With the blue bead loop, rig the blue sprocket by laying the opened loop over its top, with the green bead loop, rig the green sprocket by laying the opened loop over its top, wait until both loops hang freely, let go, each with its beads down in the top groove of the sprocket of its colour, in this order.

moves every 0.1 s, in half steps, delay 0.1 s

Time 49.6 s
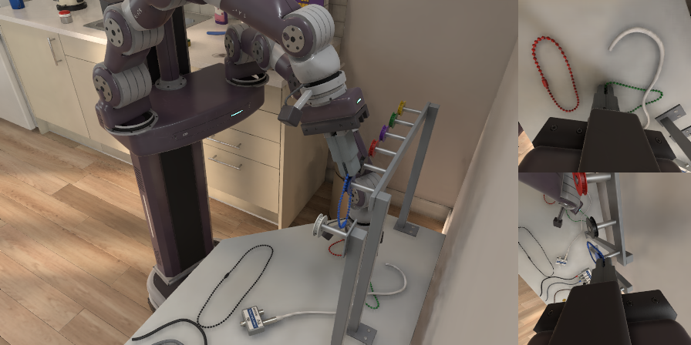C537 R538599381536591478577458452004e462534434 L558691407506600494509493401004e528591459

hold
hold
hold
hold
hold
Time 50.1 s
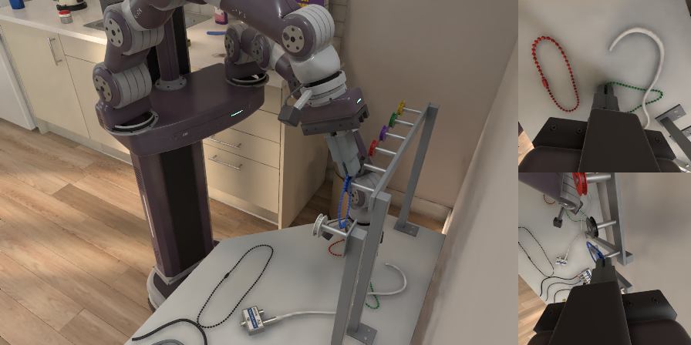C537 R538599381536591478577458452004e462534434 L558691407506600494509493401004e528591459

hold
hold
hold
hold
hold
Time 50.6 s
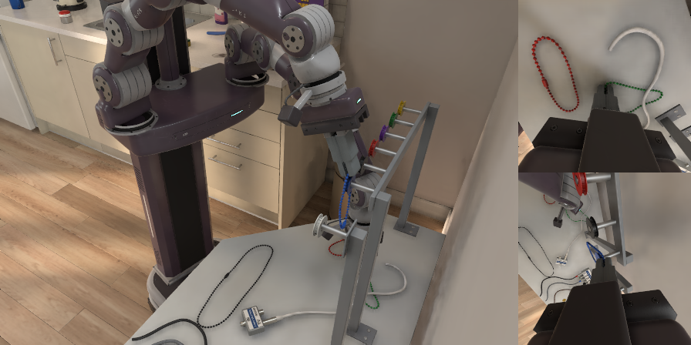C537 R538599381536591478577458452004e462534434 L558691407506600494509493401004e528591459

hold
hold
hold
hold
hold
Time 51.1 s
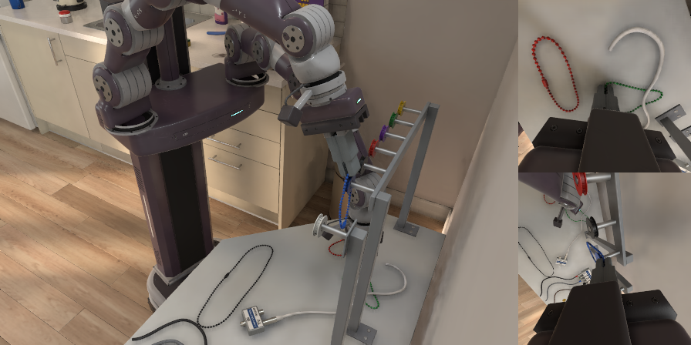C537 R538599381536591478577458452004e462534434 L558691407506600494509493401004e528591459

hold
hold
hold
hold
hold
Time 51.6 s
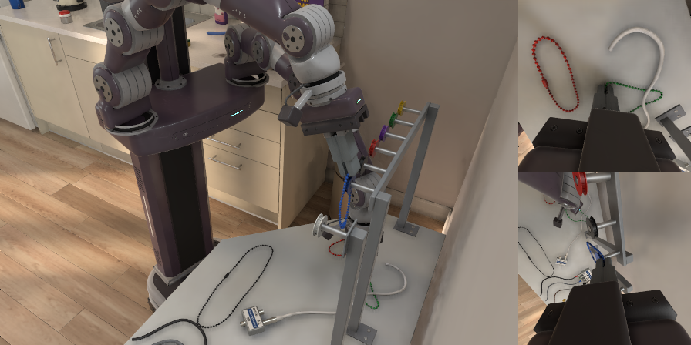C537 R538599381536591478577458452004e462534434 L558691407506600494509493401004e528591459

hold
hold
hold
hold
hold
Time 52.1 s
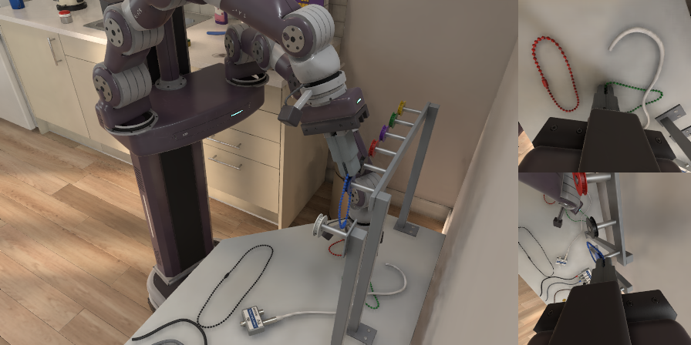C537 R538599381536591478577458452004e462534434 L558691407506600494509493401004e528591459

hold
hold
hold
hold
hold
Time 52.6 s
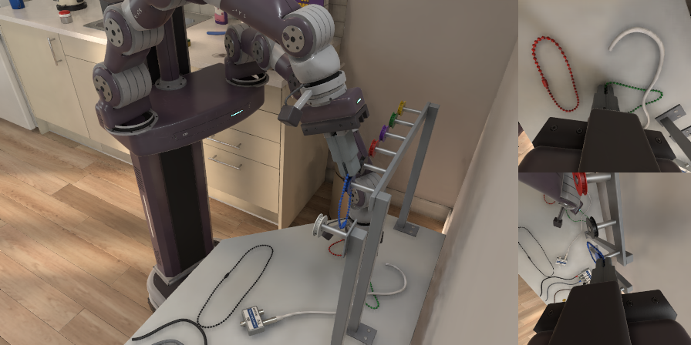C537 R538599381536591478577458452004e462534434 L558691407506600494509493401004e528591459

hold
hold
hold
hold
hold
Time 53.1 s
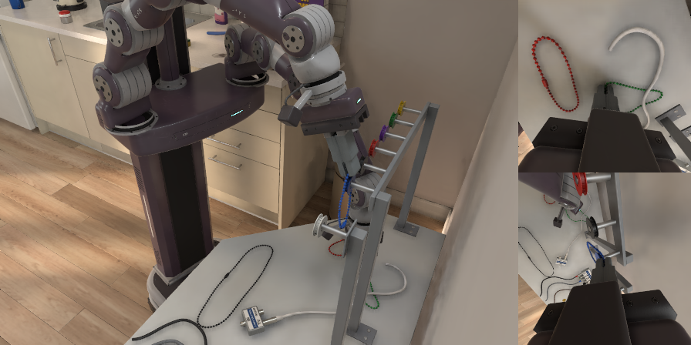C537 R538599381536591478577458452004e462534434 L558691407506600494509493401004e528591459

hold
hold
hold
hold
hold
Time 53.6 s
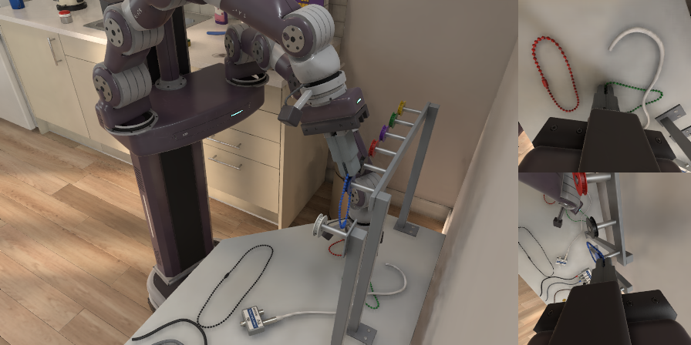C537 R538599381536591478577458452004e462534434 L558691407506600494509493401004e528591459

hold
hold
hold
hold
hold
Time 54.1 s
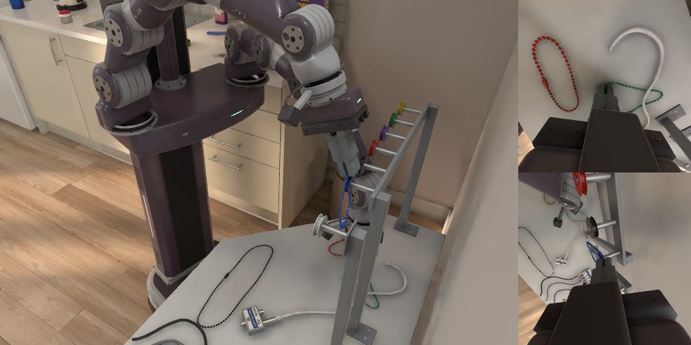C537 R538599381536591478577458452004e462534434 L558691407506600494509493401004e528591459

hold
hold
hold
hold
hold
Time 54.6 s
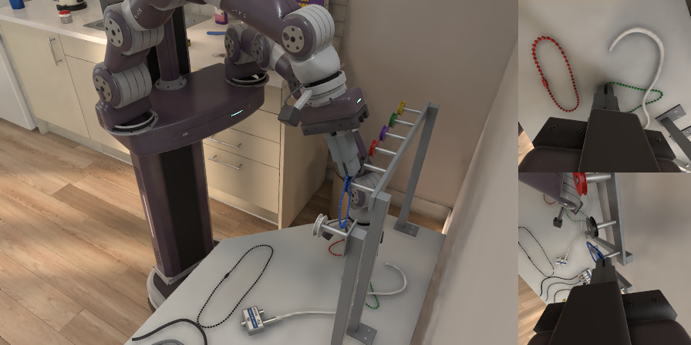C537 R538599381536591478577458452004e462534434 L558691407506600494509493401004e528591459

hold
hold
hold
hold
hold
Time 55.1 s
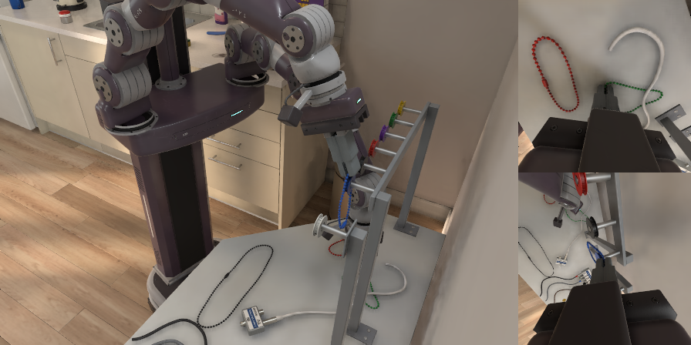C537 R538599381536591478577458452004e462534434 L558691407506600494509493401004e528591459

hold
hold
hold
hold
hold
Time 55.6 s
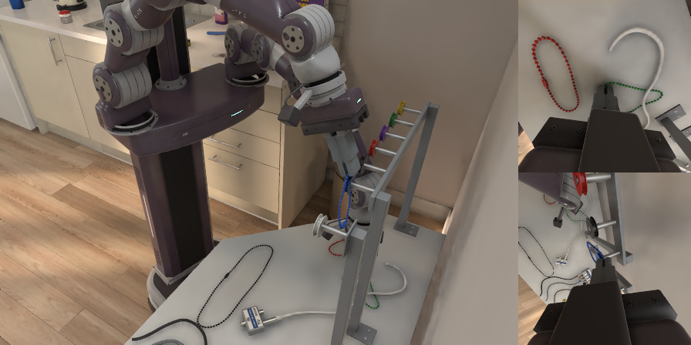C537 R538599381536591478577458452004e462534434 L558691407506600494509493401004e528591459

hold
hold
hold
hold
hold
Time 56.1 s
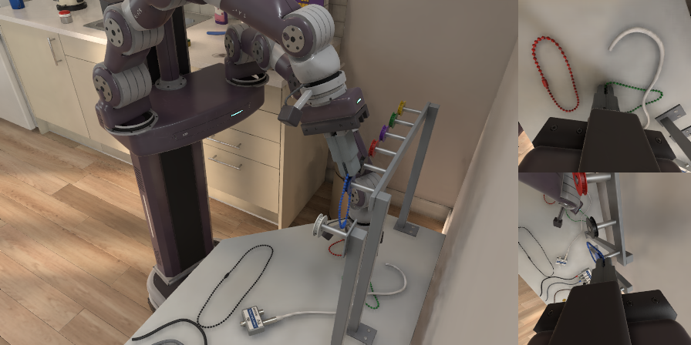C537 R538599381536591478577458452004e462534434 L558691407506600494509493401004e528591459

hold
hold
hold
hold
hold
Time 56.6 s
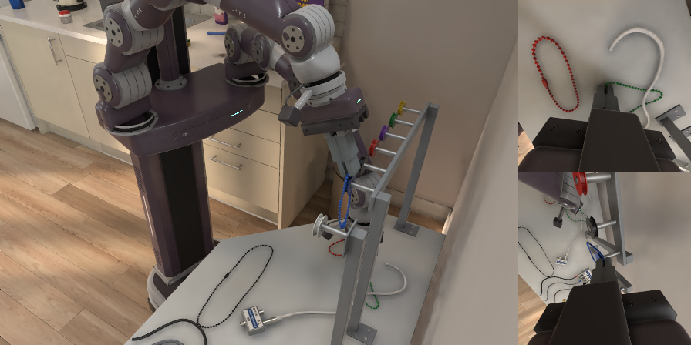C537 R538599381536591478577458452004e462534434 L558691407506600494509493401004e528591459

hold
hold
hold
hold
hold
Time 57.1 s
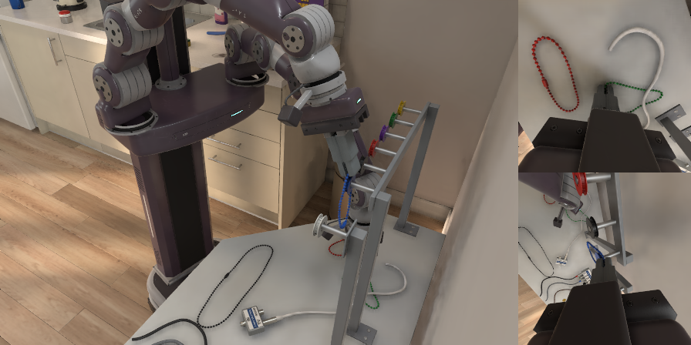C537 R538599381536591478577458452004e462534434 L558691407506600494509493401004e528591459

hold
hold
hold
hold
hold
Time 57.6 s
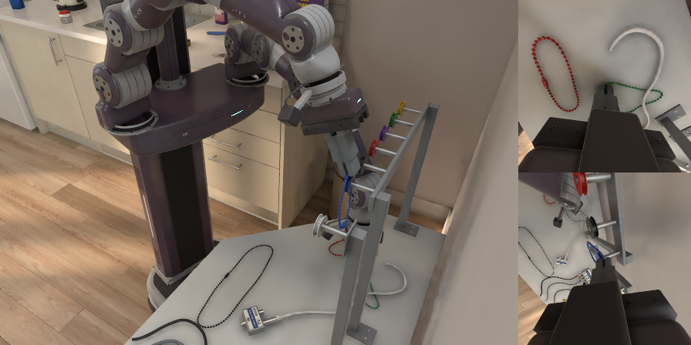C537 R538599381536591478577458452004e462534434 L558691407506600494509493401004e528591459

hold
hold
hold
hold
hold
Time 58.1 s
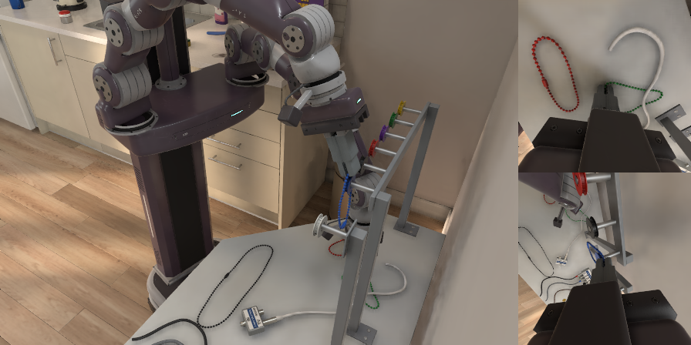C537 R538599381536591478577458452004e462534434 L558691407506600494509493401004e528591459

hold
hold
hold
hold
hold
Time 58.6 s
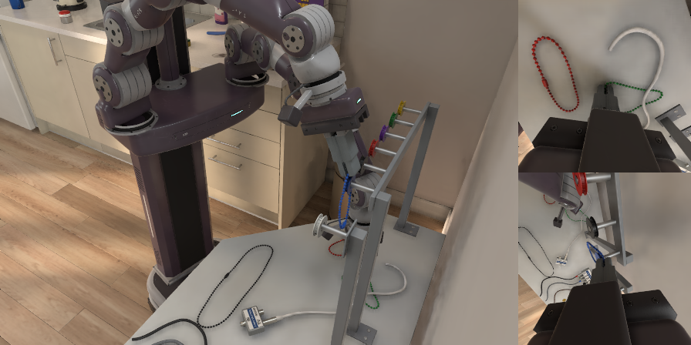C537 R538599381536591478577458452004e462534434 L558691407506600494509493401004e528591459

hold
hold
hold
hold
hold
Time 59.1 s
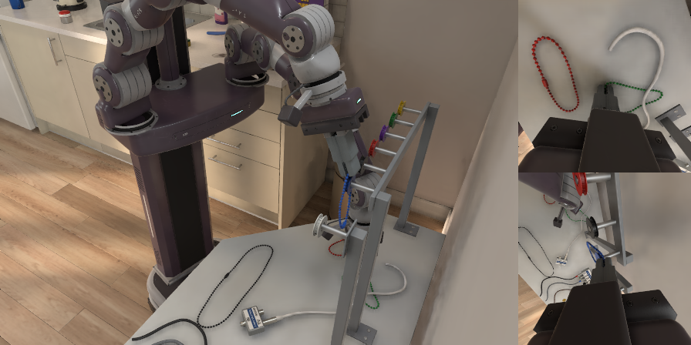C537 R538599381536591478577458452004e462534434 L558691407506600494509493401004e528591459

hold
hold
hold
hold
hold
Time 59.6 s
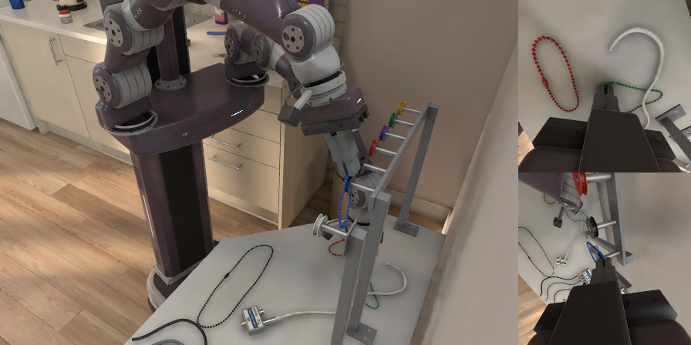C537 R538599381536591478577458452004e462534434 L558691407506600494509493401004e528591459

hold
hold
hold
hold
hold
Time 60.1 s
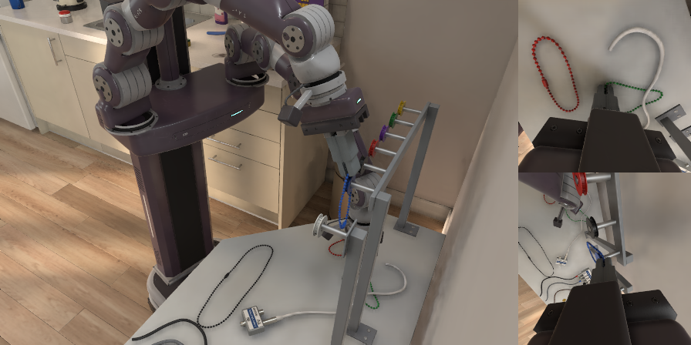C537 R538599381536591478577458452004e462534434 L558691407506600494509493401004e528591459

hold
hold
hold
hold
hold
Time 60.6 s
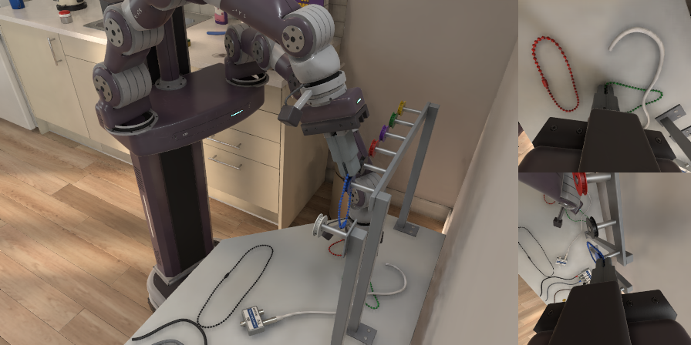C537 R538599381536591478577458452004e462534434 L558691407506600494509493401004e528591459

hold
hold
hold
hold
hold
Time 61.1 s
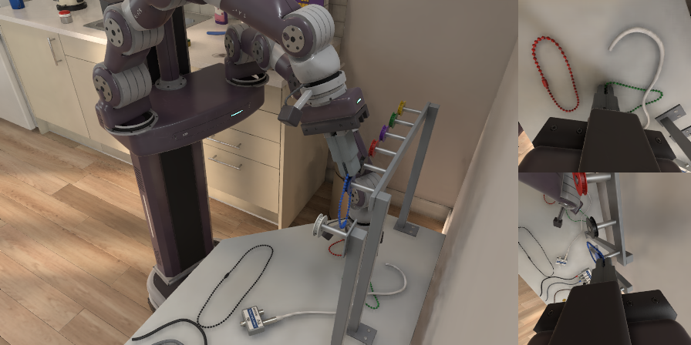C537 R538599381536591478577458452004e462534434 L558691407506600494509493401004e528591459

hold
hold
hold
hold
hold
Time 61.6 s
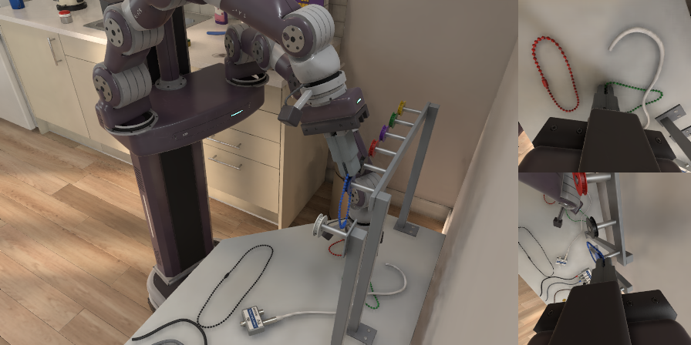C537 R538599381536591478577458452004e462534434 L558691407506600494509493401004e528591459

hold
hold
hold
hold
hold
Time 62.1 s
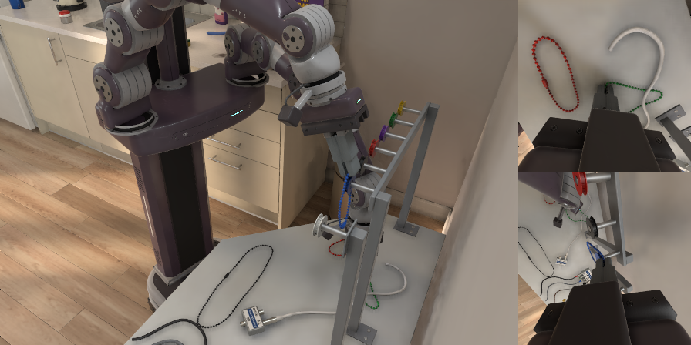C537 R538599381536591478577458452004e462534434 L558691407506600494509493401004e528591459

hold
hold
hold
hold
hold
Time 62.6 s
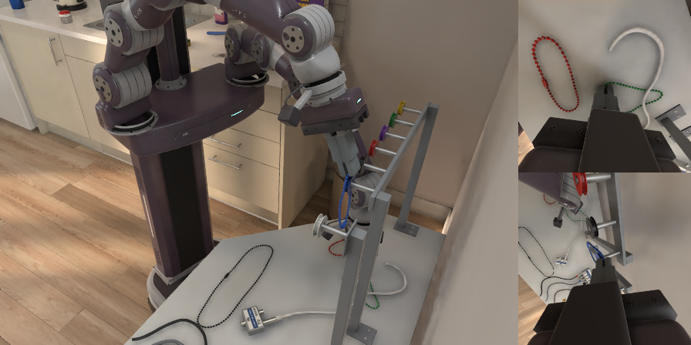C537 R538599381536591478577458452004e462534434 L558691407506600494509493401004e528591459

hold
hold
hold
hold
hold
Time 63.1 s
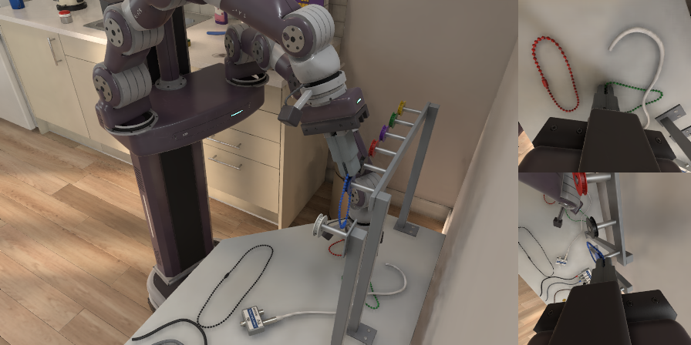C537 R538599381536591478577458452004e462534434 L558691407506600494509493401004e528591459

hold
hold
hold
hold
hold
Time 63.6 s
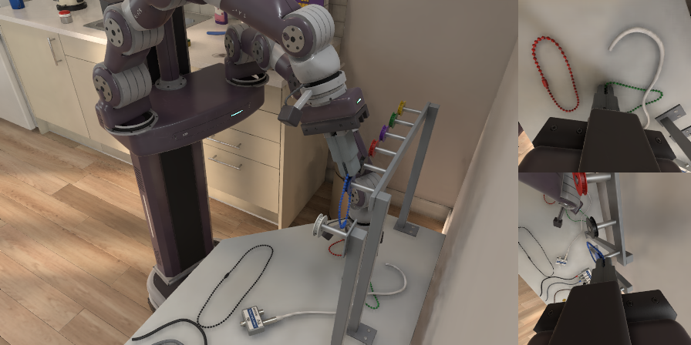C537 R538599381536591478577458452004e462534434 L558691407506600494509493401004e528591459

hold
hold
hold
hold
hold
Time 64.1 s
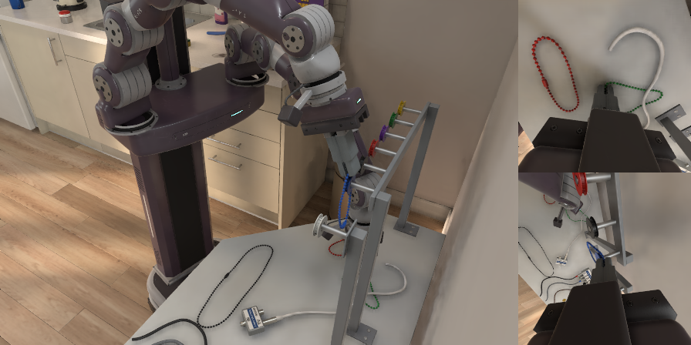C537 R538599381536591478577458452004e462534434 L558691407506600494509493401004e528591459

hold
hold
hold
hold
hold
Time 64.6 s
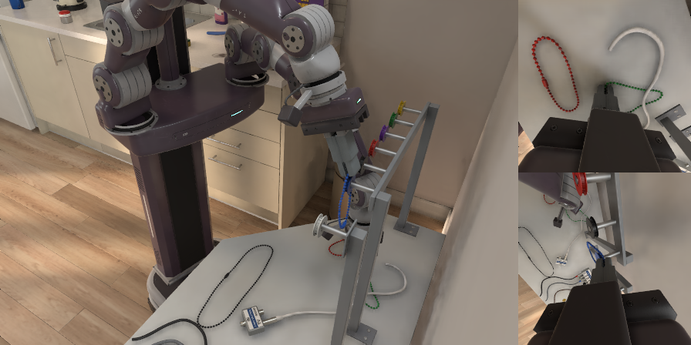C537 R538599381536591478577458452004e462534434 L558691407506600494509493401004e528591459

R498498501500500500510 L497496500498500494500
L496486498497500490500
L496474498495500485500
L492462499493498482500
R494484505 L492456499492498478500
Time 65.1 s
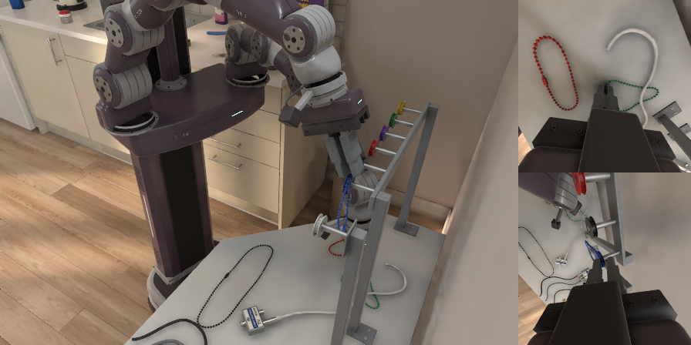C537 R538599381536591478577458452014e462534434 L558688406512599492508491401004e526586459

R491470508 L492454499492500478500
R483464511 L490454498492498481500
R475466516500500500536 L489454496491494484500
R457474529 L489450496491492487500
R437484540 L490448498490490488500
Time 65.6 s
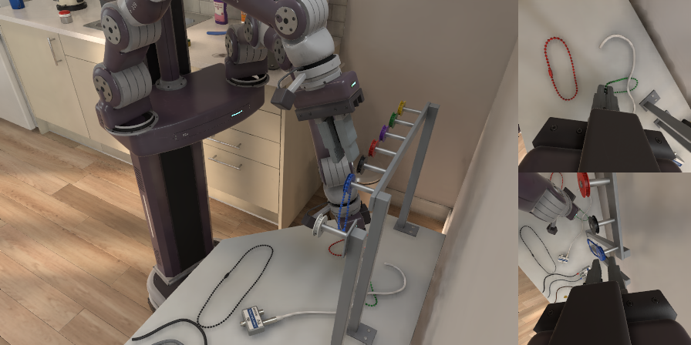C537 R535592383536591478577458452031e458530436 L556676405530594483508480402004e519572460

R431488546 L490448501490488488500
R434490543 L490448503490488488500
R451492532 L489446509491488489500
R469496522 L492446518492486494500
R485498513 L492440533493482504500
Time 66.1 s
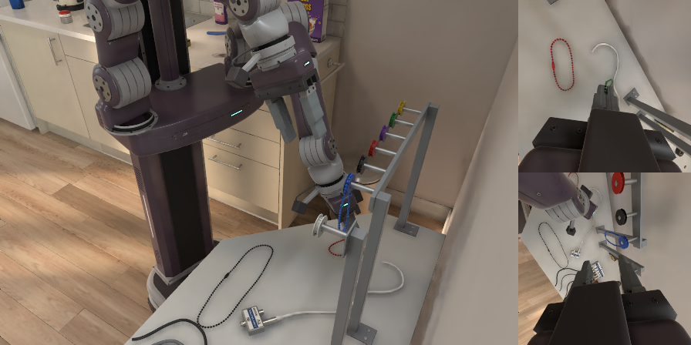C537 R519589393537590477577457452050e443521447 L553662406543588478515469406004e512562464

L490432550492478509500
L489424564493474511500
L489420570492472512500
L490420572493472514500
L492418570493472514500
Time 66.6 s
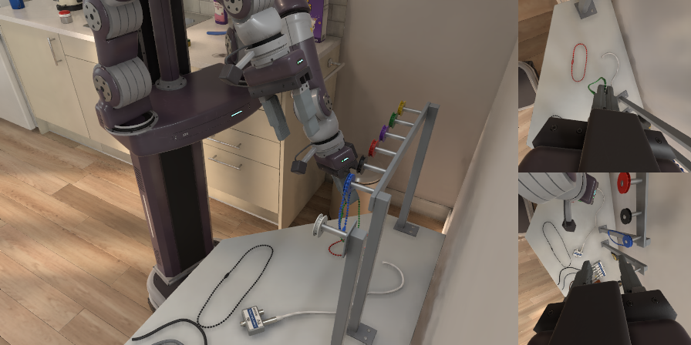C537 R517589395536591478577458452050e442520448 L550643419541589479536463414004e508543478

L496414564493472514500
L502410558492472515500
L510406552492472515500
L516404544493472514500
L520408536493474514500
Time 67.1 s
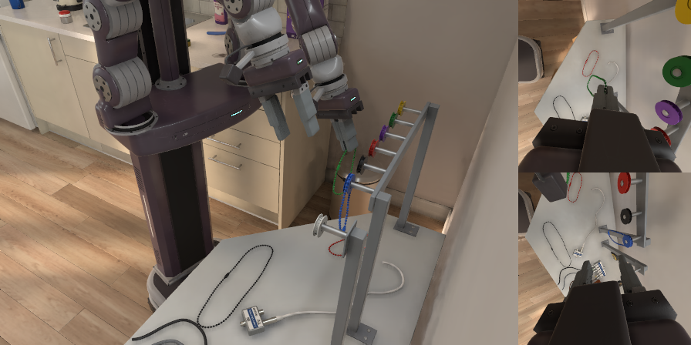C537 R517589395536591478577458452050e442520448 L551619435535592481561462430004e505526498

L520414530493476511500
L516426525495480510500
L513440521497484508500
L509456513497488505500
L506470510498492504500
